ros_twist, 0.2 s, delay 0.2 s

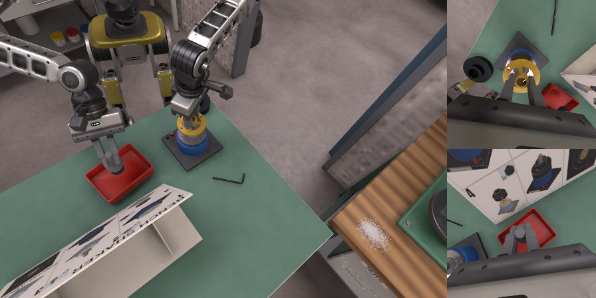R 602 -71 124, 57 5 -82, 9 -100 0, 17. L 533 146 144, 0 1 -100, 77 -63 -1, 26. Camera 947 69 741, -45 20 -87, 26 96 9

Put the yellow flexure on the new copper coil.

right_twist: {linear: {x: 0.000, y: 0.000, z: 0.000}, angular: {x: 0.00, y: 0.00, z: 0.00}}
right_gripper: {position: 0.000}
left_twist: {linear: {x: 0.000, y: 0.000, z: -0.078}, angular: {x: 0.00, y: 0.00, z: 0.00}}
left_gripper: {position: 0.000}
